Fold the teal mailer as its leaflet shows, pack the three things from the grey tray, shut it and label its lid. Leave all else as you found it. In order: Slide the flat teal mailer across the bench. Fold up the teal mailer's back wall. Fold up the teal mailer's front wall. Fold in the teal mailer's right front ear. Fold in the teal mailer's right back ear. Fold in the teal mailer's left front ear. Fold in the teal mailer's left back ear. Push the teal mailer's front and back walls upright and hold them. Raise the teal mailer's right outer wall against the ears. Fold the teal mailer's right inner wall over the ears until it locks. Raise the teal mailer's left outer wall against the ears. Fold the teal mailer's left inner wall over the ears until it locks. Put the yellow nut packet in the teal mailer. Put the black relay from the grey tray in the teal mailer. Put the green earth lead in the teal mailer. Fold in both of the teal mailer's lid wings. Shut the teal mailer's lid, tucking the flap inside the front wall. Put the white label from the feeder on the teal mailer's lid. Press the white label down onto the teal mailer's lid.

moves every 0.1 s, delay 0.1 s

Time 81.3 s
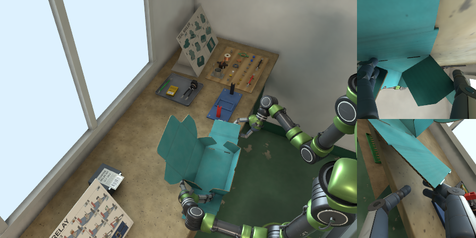C548 R576852546412547491458434562019t500483643i512519645m488518645e657818486 L519852458537552577414488550126t500584641i512418642m488417641e596819378

R520503524490520497500t500493503i500503502m500504502
R520502523491519498500t500489505i500508503
R515501516494513498500i500507503
Ri500503501
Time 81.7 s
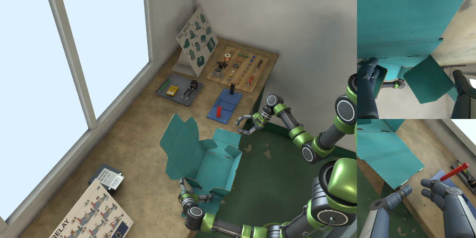C548 R583854555413549505472443578020t500481645i512518646m488518646e659819486 L520852458537552577414488550126t500584640i512418642m488417641e596819378

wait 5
R500499499
hold
hold
R520498491 L501497488
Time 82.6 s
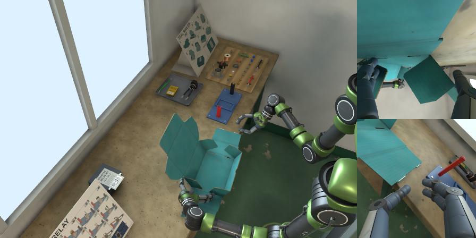C548 R584854556414550507474445579023t500479645i512520647m488519647e659819486 L519852458537552577414488550126t500584640i512418642m488417641e596819378

R538499483500501501500t500496500i500504500m500505500 L502494477499501501500t500498502i500503502m500504503
R538506477497506505500t500487500i500513500m500513500 L505487471495504505500t500491505m500505503
R523515477493511510500t500480500i500520500m500520500 L506480474492507511500t500496502i500504502m500505503
R508523478491514513500t500479500i500521500m500521500 L503474486490510515500t500495503i500504502m500506503
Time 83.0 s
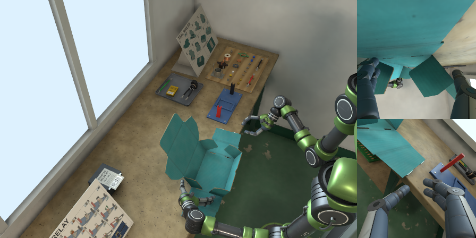C548 R593854552413549509477445580032t500475646i512524647m488524647e663820479 L520850452537554575415487551126t500581642i512420643m488419643e597819377

R502527480490515513500 L498473499490511517500t500497502i500504502m500505503
R498529481489516513500 L496477510491513517500
R495530482489516512500 L497485515491514517500i500502502
R492530481489517512500 L499493516492514517500i500499500
